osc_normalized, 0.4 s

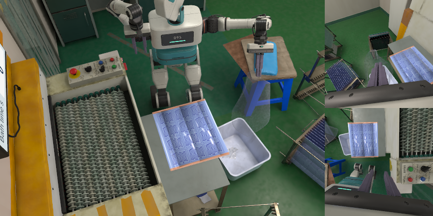R 377 -227 1157, 0 0 -100, 0 -100 0, 39. L 534 395 1029, 62 -8 -78, -12 -99 1, 2. Camera 1590 -163 2361, -56 1 -83, 10 99 -6

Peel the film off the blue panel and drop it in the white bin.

[0.000, 0.000, 0.000, 0.000, 0.000, 0.000, 0.39, -0.016, -0.002, -0.589, -0.034, 0.083, 0.044, 1.00]
